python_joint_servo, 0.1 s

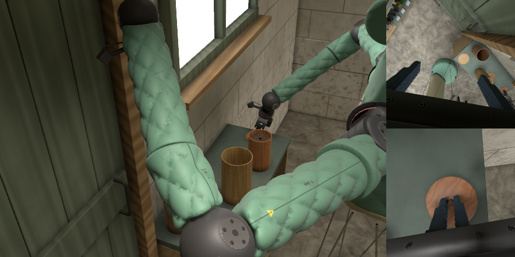R joints 71 71 -110 106 55 -41 42, 651 -488 23, 31 5 -95, 17 -98 0, 13. L joints 123 74 -88 115 -66 115 -99, 565 457 718, 0 0 -100, 58 -81 0, 110. Torso joints 770. Camera 23 1156 1220, 43 -71 -55, -87 -49 -4
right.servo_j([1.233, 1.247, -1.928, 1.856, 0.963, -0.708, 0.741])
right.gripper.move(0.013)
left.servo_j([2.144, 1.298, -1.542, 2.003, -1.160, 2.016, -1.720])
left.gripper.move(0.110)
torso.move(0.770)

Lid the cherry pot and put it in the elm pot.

right.servo_j([1.234, 1.248, -1.927, 1.857, 0.964, -0.709, 0.741])
right.gripper.move(0.000)
